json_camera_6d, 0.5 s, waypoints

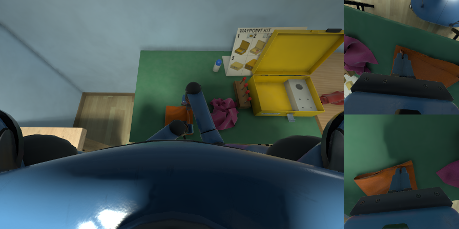R 105 -44 877, 0 36 93, 99 14 -6, 3. L 99 97 822, 34 16 93, -94 13 32, 4. Base. Head 0 69. Camera 834, 0 -36 -93
{"right": {"position": [0.105, -0.044, 0.877], "rotation": [0.153, -0.923, 0.354, 0.988, 0.142, -0.057], "gripper": 0.003}, "left": {"position": [0.099, 0.097, 0.822], "rotation": [0.068, 0.979, -0.193, -0.939, 0.128, 0.319], "gripper": 0.004}, "base": [0.000, 0.000, 0.000], "head": [0.002, 1.201]}

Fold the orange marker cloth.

{"right": {"position": [0.105, -0.044, 0.877], "rotation": [0.153, -0.923, 0.354, 0.988, 0.142, -0.056], "gripper": 0.030}, "left": {"position": [0.099, 0.096, 0.822], "rotation": [0.068, 0.979, -0.193, -0.939, 0.128, 0.318], "gripper": 0.030}, "base": [0.000, 0.000, 0.000], "head": [0.002, 1.201]}
